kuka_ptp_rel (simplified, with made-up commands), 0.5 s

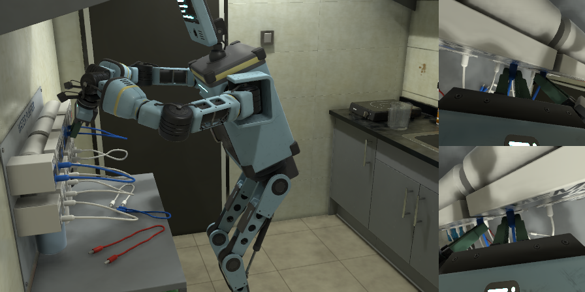R joints 117 -3 -83 56 74 -70 67, 648 104 1096, 47 29 -83, -1 -94 -33, 14. L joints 107 37 -66 82 79 -79 48, 646 190 1100, 43 -30 -85, 0 -94 34, 14. Torso joints 447. Base. Camera 522 1756 1532, -23 -92 -31, -97 25 -1

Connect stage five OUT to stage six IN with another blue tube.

R: PTP_REL {A1 1.06, A2 3.38, A3 -1.26, A4 9.01, A5 0.37, A6 -1.65, A7 5.97}
R: GRIP(0.0)
L: PTP_REL {A1 -0.19, A2 2.36, A3 0.56, A4 5.32, A5 1.11, A6 -1.98, A7 2.55}
L: GRIP(0.0)
SET_base({forward 1.0, left 0.1, turn_left -0.03})
